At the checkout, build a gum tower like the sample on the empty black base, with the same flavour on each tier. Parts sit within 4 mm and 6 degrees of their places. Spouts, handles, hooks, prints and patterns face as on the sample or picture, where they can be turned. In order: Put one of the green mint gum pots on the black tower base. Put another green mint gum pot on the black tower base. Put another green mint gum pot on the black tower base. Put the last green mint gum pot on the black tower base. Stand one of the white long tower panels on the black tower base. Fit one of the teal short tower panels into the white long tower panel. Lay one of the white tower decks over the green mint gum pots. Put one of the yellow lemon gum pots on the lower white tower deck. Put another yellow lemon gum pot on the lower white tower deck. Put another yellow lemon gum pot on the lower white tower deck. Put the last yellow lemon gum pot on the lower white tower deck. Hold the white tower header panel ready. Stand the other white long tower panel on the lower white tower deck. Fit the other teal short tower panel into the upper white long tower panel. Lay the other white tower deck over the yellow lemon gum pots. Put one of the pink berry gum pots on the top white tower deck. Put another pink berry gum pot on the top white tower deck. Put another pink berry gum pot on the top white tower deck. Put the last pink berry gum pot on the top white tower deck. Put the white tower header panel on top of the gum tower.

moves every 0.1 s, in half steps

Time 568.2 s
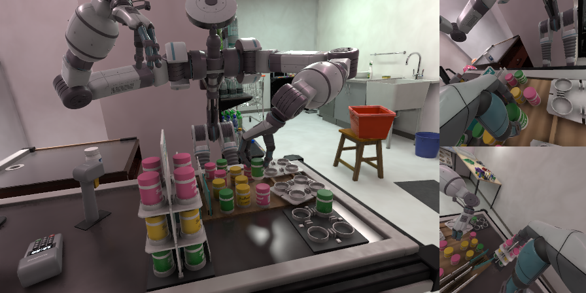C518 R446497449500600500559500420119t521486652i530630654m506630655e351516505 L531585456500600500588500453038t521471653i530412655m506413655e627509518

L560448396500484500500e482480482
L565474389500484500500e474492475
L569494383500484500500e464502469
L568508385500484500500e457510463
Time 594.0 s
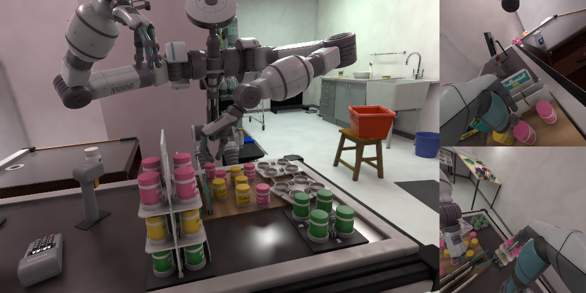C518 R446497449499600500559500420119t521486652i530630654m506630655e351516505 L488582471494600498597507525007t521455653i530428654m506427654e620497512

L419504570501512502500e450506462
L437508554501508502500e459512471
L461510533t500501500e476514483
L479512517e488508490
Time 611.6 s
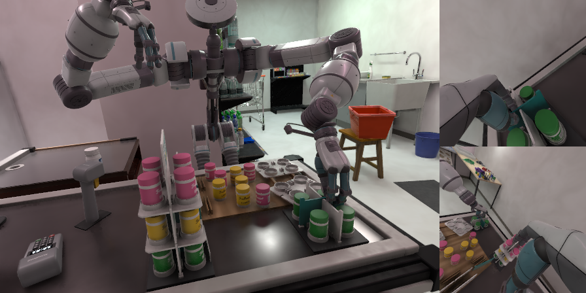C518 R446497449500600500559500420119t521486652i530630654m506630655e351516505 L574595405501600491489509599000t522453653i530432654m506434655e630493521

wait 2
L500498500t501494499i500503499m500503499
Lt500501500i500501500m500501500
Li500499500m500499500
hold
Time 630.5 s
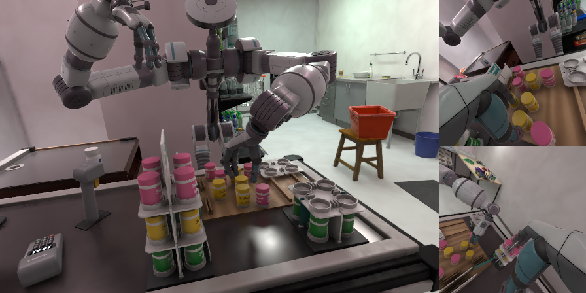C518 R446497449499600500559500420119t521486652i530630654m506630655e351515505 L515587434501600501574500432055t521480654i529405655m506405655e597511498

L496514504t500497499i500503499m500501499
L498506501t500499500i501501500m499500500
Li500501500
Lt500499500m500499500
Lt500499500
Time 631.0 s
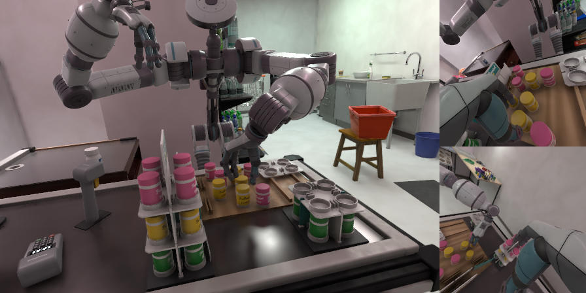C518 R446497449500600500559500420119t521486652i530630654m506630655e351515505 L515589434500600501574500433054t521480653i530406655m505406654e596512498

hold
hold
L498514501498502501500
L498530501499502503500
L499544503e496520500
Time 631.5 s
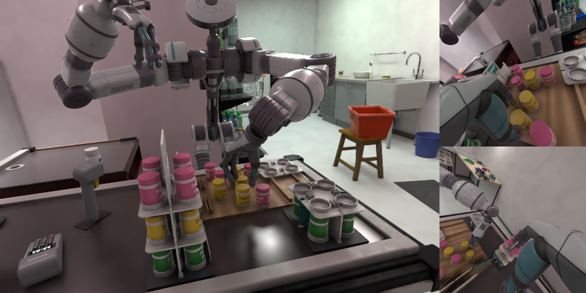C518 R446497449500600500559500420119t521486652i530630654m506630655e351515505 L514591434500600500573500432053t521479653i529406655m506405654e596515498

L500546500
L500540500
L500530500
hold
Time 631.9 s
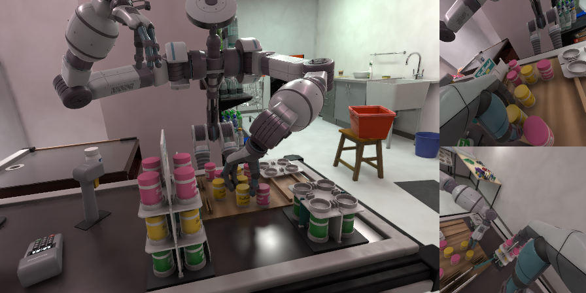C518 R446497449499600500559500420119t521486652i530630654m506630655e351516505 L514600434499600501573501432053t521479653i529406655m506405654e595519498

L500504500
hold
hold
Lt500496500i500504500m500503500
Lt500493500i500507500m500506500
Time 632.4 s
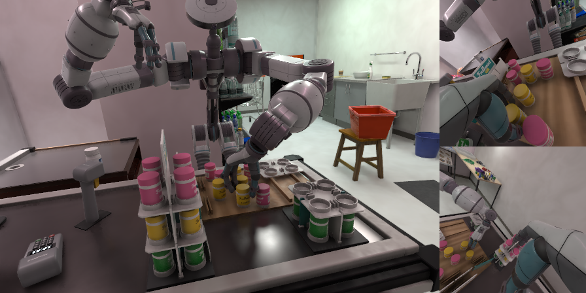C518 R446497449500600500559500420119t521486652i530630654m506630655e351516505 L514600434499600500573501432052t521478653i529407655m506406654e594519498

Lt500490500i500510500m500509500
Lt500489500i501511500m500511500
Lt500502500i501500500m500511500
Lt500497499i500503499m500498500
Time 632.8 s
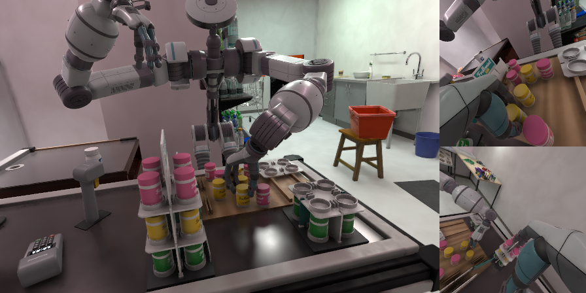C518 R446497449500600500559500420119t521486652i530630654m506630655e351516505 L514600434499600500573501432039t521474654i530413655m506416655e595519498

Lt501493498i499503498
Lt500494499i500502499m500495499
L500492500t500494499i500504499m500501499
L500478500i500505500m500502500
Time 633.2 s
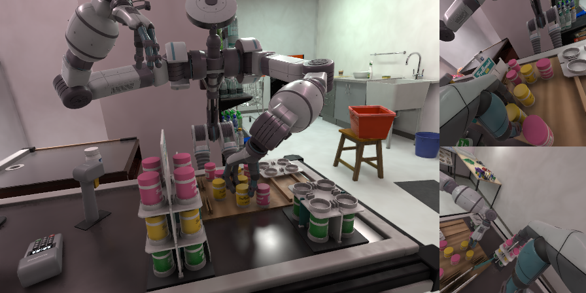C518 R446497449499600500559500420119t521486652i530630654m506630655e351516505 L514600434499600500573501432040t521473653i530412654m506412654e595519498

L502452499500490500500e518470504
L505422497500476500500e538452512
L518394496498458501500i500506499e564438524
L534382492500442500500t501494500e582434539
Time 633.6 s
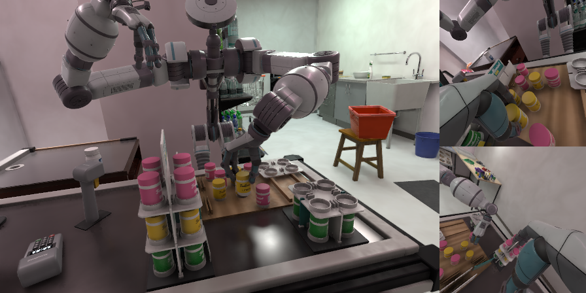C518 R446497449500600500559500420119t521486652i530630654m506630655e351515505 L516585434500600500583500444039t521473653i530413655m506413654e602510500

L554384487500434500500t501493499m500502499e590434551
L572400479501434502500t501492499e590442560
L594428473499434503500i499506499e589454565
L612456469499432503500e587466571
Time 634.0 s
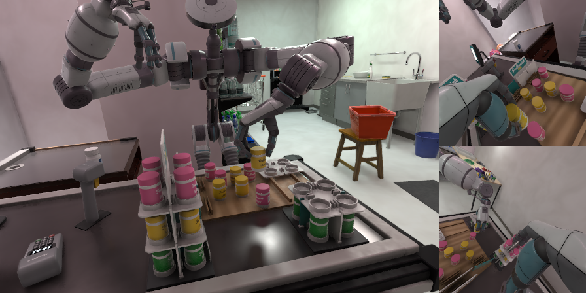C518 R446497449500600500559500420119t521486652i530630654m506630655e351516505 L530565430500600500599500488039t521472653i530413655m506414654e620497512

L624480467501430502500t502492499e581476573
L631502463500430500500e572482571
L630514464498432501500e563488567
L623520465498434501500e553488561
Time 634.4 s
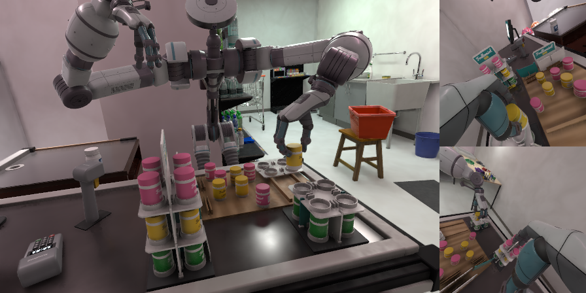C518 R446497449500600500559500420119t521486652i530630654m506630655e351515505 L556563423499600500593501538039t522472654i530413655m506414654e635493526

L606528471500444500500e539494546
L584532476499462498500e523500529
L555534484499480498500e512508514
L527530491497492499500e505510506
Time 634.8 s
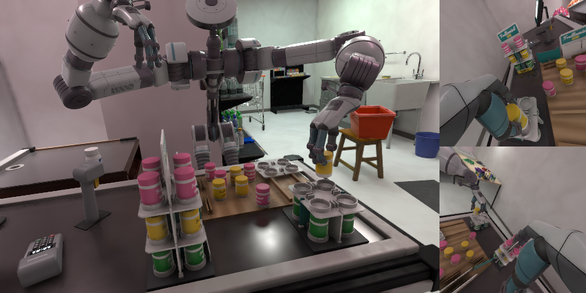C518 R446497449500600500559500420119t521486652i530630654m506630655e351516505 L574569418499600500577501563039t522472654i530413655m506414654e640493533

L508522498
L502508499
L500500500499500498500
L500500500
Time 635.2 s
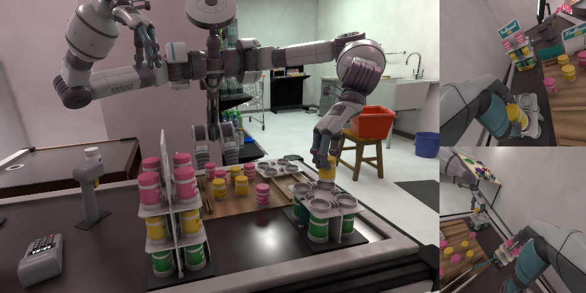C518 R446497449500600500559500420119t521486652i530630654m506630655e351516505 L575572418499600499577501564039t522472654i530413655m506414654e640494534

hold
Lt500492499m500501500
hold
hold
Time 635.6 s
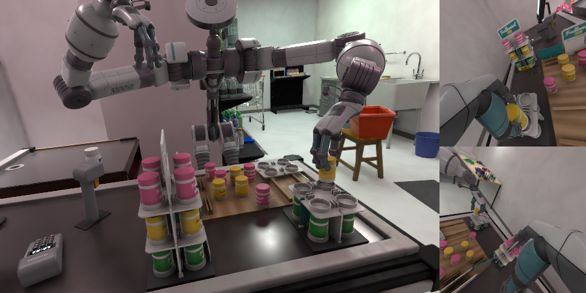C518 R446497449499600500559500420119t521486652i530630654m506630655e351516505 L575572418500600499577501564039t521472654i530413655m506414654e640494533

L500506500501500502500
L500514500503500505500
L500522500
L502524499
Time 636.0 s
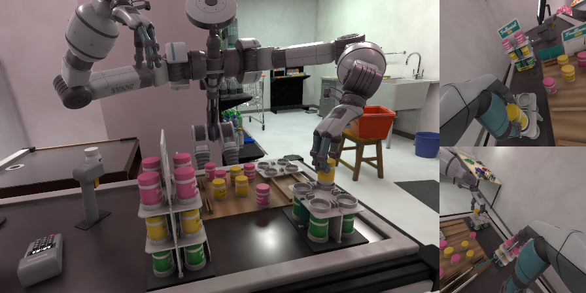C518 R446497449500600500559500420119t521486652i530630654m506630655e351516505 L575575418497600500577502564039t521472654i530413655m506414654e640497533

L499520498
L500516500
hold
L500502500
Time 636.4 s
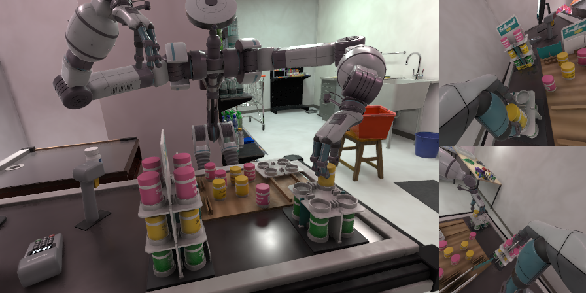C518 R446497449500600500559500420119t521486652i530630654m506630655e351516505 L575578418497600500577502564039t521472654i530413655m506414654e640499533

hold
hold
Lt500496499i500503499m500501500
L500498500t500499500i500501500m500501500
Lt500501500i500499500m500499500
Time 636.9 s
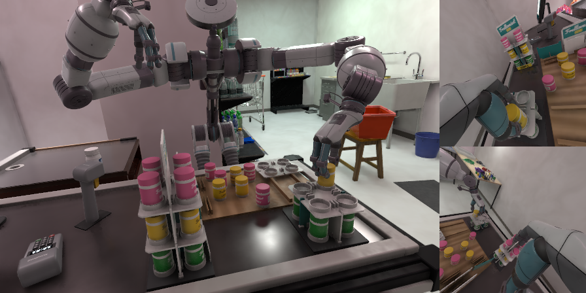C518 R446497449500600500559500420119t521486652i530630654m506630655e351516505 L575578418497600500577502564039t521473654i530413655m506413654e640499533

hold
Lt500501500i500499500m500498500
Lt500501500i500499500m500498500
Lt500505500i500495500m500495500
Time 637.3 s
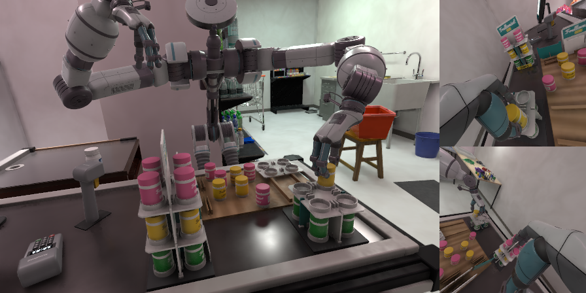C518 R446497449500600500559500420119t521486652i530630654m506630655e351516505 L575578418497600500577502564043t521474654i530411655m506412654e640498533

L500498500t500506500i500493500m500493500
L500486500t501504499i500495499m500495500
L500472500e500484500
L496458502e501476502
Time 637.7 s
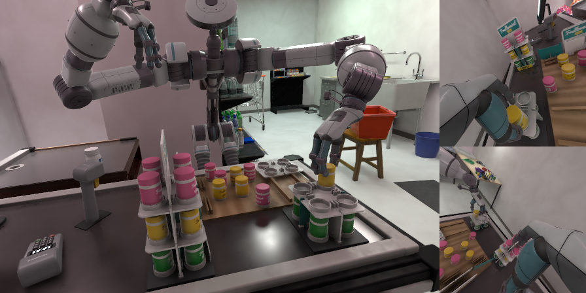C518 R446497449500600500559500420119t521486652i530630654m506630655e351516505 L575575418497600500577502564053t521479653i530405655m505405654e640497533

L488452508500502500500e502474504
L462464522500506500500e499474503
L434484538502510499500
L407508551502516499500
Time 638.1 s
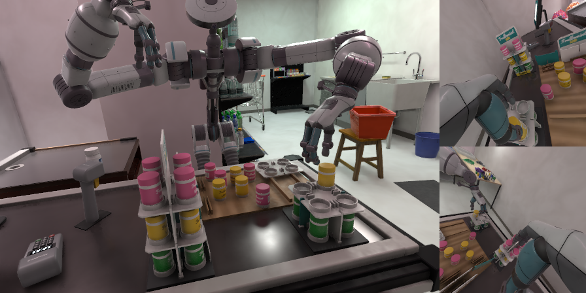C518 R446497449500600500559500420119t521486652i530630654m506630655e351515506 L568568422498600500579502561054t521479653i530405654m505405654e640492534

L392526561502520499500e490504485
L386532562500524500500e485504479
L386534562500524500500e477502471
L389534560500522500500e473504469
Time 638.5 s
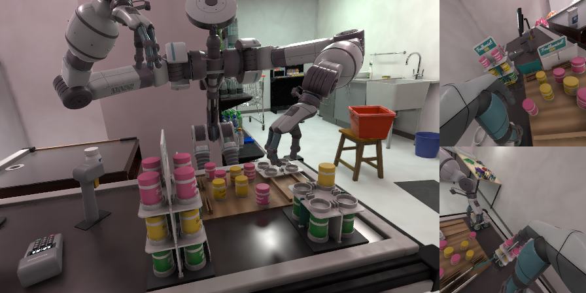C518 R446497449499600500559501420119t521486652i530630654m506630655e351516505 L548573433499600500587501550054t522479653i530405654m505405654e637492529

L388542563500522500500e468510462
L395546559500522500500e464514460
L403538553500520500500
L423536543500516500500
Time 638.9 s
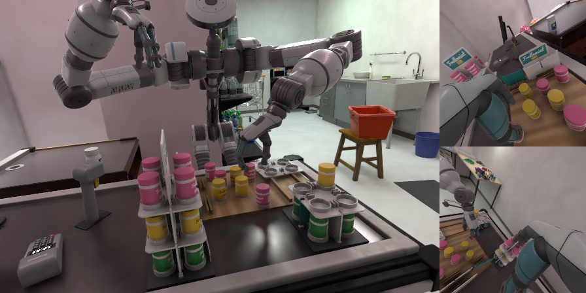C518 R446497449499600500559500420119t521486652i530630654m506630655e351515505 L523582446500600500594500534054t522479653i530405654m505405654e630494521

L441536534500510500500
L465528520
L483518511
L495510503501500502500
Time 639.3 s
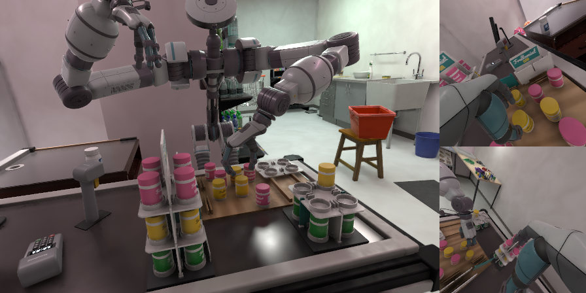C518 R446497449499600500559500420119t521486652i530630654m506630655e351515505 L514588451500600500595500530054t522479653i530405654m505405654e626496517

L498504501
L500502500
hold
hold
L500514500e496500496
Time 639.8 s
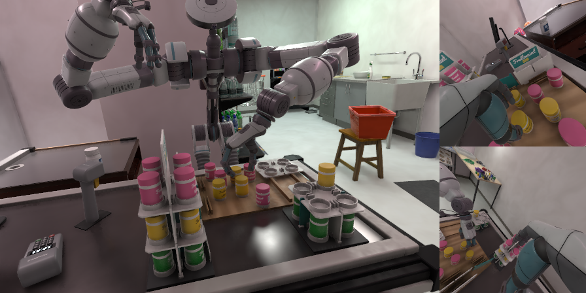C518 R446497449500600500559500420119t521486652i530630654m506630655e351515505 L514589451500600501595500530054t522479653i530405654m505405654e626497517

L500528500
L501542502
L502546499
L502540499
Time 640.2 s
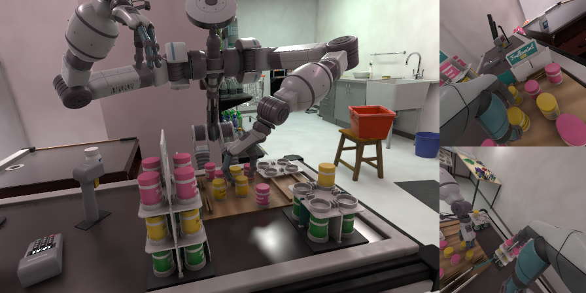C518 R446497449500600500559500420119t521486652i530630654m506630655e351516505 L514595451500600501595500530054t522479653i530405654m505405654e625501516

L500528500498500501500
L498514501
hold
hold
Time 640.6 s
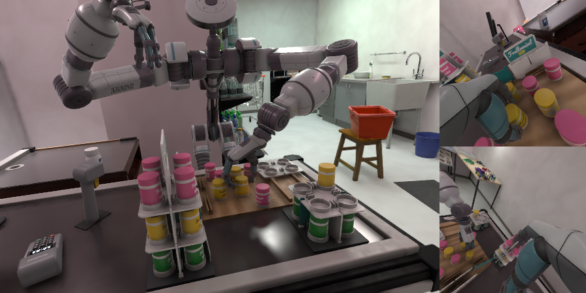C518 R446497449500600500559500420119t521486652i530630654m506630655e351516505 L514600451499600500595501530054t522479653i530405654m505405654e625503516

hold
Lt500496500i500503500m500504500
Lt500493500i500506500m500507500
Lt500490500i500509500m500510500
Lt500490500i500511500m500511500
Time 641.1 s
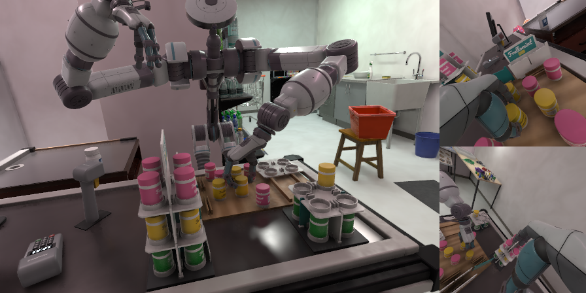C518 R446497449500600500559500420119t521486652i530630654m506630655e351516505 L514600451499600500595501530040t522473653i530411655m505413655e625503516

Lt500502500i500504500m500503500
Lt500497499i500501499m500500499
Lt501491499i500502499
Lt501487498i500504499m501501499
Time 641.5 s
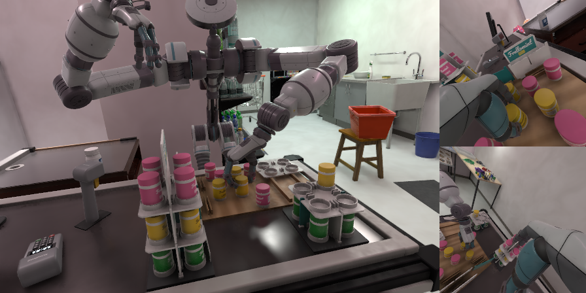C518 R446497449500600500559500420119t521486652i530630654m506630655e351516505 L514600451499600500595501530040t522472653i530412654m505413654e625503516

L500492500t501489498e496488497
L500480500t500489498i500508499m500506499
L504454496500504500500
L513430489500512500500
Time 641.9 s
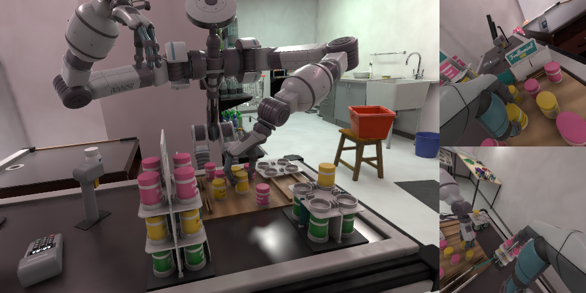C518 R446497449500600500559500420119t521486652i530630654m506630655e351516505 L515594450499600500596501528038t522472653i530412655m505414655e625501517

L529410474500520500500e513482512
L550406457502528499500e508488507
L568412439502532499500e504498504
L582428427502534499500e496506496
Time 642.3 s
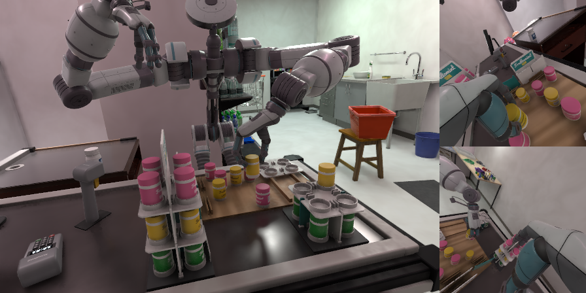C518 R446497449500600500559500420119t521486652i530630654m506630655e351516505 L526575441500600500600501508038t522472653i530412655m505414655e628499519

L591444418502534499500e484506486
L596458416502534499500e471508474
L595468417502532499500e461506466
L592482420501530497500e451506460
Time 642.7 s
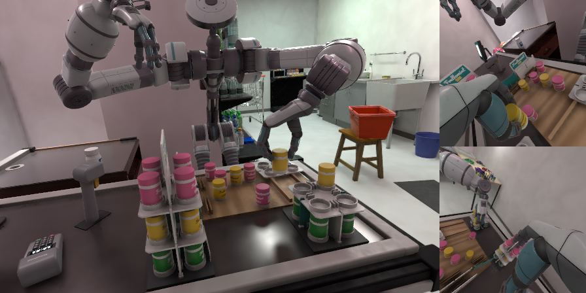C518 R446497449499600500559500420119t521486652i530630654m506630655e351516505 L545567425499600500599501485038t522472653i530412655m505414655e623500515

L579498429499526498500e448510459
L560518445499518498500e455514464
L539532467501510497500
L521530483
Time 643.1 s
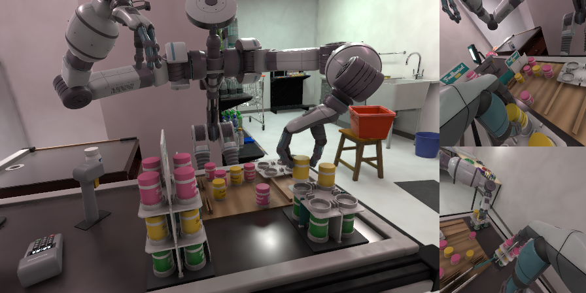C518 R446497449499600500559500420119t521486652i530630654m506630655e351516505 L556571415499600501596501473038t522472653i530412655m505414655e615504508

L505516493498502496500
L502510499
hold
hold
hold
